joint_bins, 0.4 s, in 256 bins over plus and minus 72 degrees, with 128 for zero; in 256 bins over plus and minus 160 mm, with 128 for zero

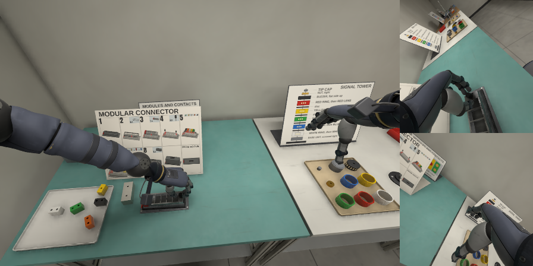R joints 19 123 -17 132 93 -43 42, 408 -365 337, 0 0 -100, 100 0 0, 96, tips 15 -12 123, 21 106 124, 4 106 125, -13 107 122, -28 104 102. L joints 102 21 -143 103 -33 6 120, 447 34 56, 0 0 -100, -12 99 0, 19, tips 15 -30 124, 24 -64 125, 6 -64 125, -10 -40 66, -22 -39 60. Torso joints 737. Base. Head -6 43. Camera 133 -9 654, 73 -7 -68, -10 -99 0

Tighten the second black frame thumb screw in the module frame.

128 128 128 128 128 128 128 255 128 128 128 128 128 128 128 128 128 128 128 128 128 128 128 131 125 123 132 133 118 134 50 128 128 128 128 128 128 128 128 128 128 128 128 128 128 128 128 128 128 128 128 128
